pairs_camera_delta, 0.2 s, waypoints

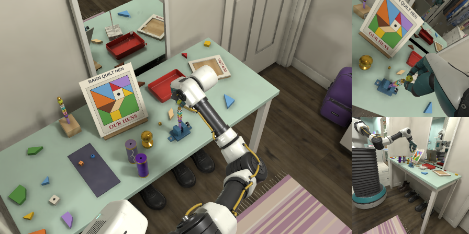R 14 -55 1344, 1 62 78, -61 -61 50, 2, tips 15 34 124, 16 58 125, 6 45 65, -10 42 58, -22 41 52. Base. Camera 2019, -2 -62 -78

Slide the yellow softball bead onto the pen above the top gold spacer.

position x=+0 y=+2 z=+2 grip=-2 thumb thumb_x=+1 thumb_y=+5 thumb_z=-1 index index_x=+0 index_y=-5 index_z=-2 middle middle_x=+0 middle_y=+0 middle_z=+0 ring ring_x=+0 ring_y=-1 ring_z=+0 little little_x=+1 little_y=-1 little_z=+1 | base forward=+0 left=+0 turn_left=+0.0
